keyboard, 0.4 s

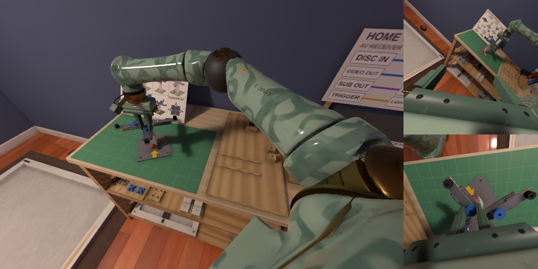R -216 371 449, 0 100 0, -99 0 17, 24. L -421 216 -150, 1 48 87, 93 -32 17, 110. Base. Head -40 43. Camera 533, 0 68 74, 100 0 0

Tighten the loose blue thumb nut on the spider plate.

R> r1 e42 x24
